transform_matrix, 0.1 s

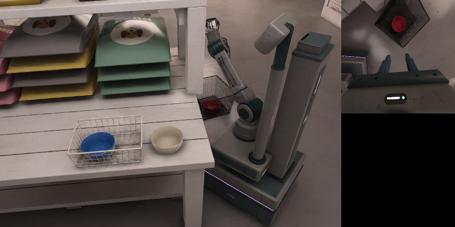R 552 -407 610, -5 -22 -97, 31 -93 20, 41. Camera -380 1130 1441, 53 -59 -61, -76 -65 -4
matrix: 0.948 0.313 -0.052 0.552 0.295 -0.929 -0.222 -0.407 -0.118 0.195 -0.974 0.610; gripper: 0.041

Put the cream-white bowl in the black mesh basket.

matrix: 0.856 0.505 -0.109 0.522 0.461 -0.841 -0.283 -0.387 -0.234 0.192 -0.953 0.681
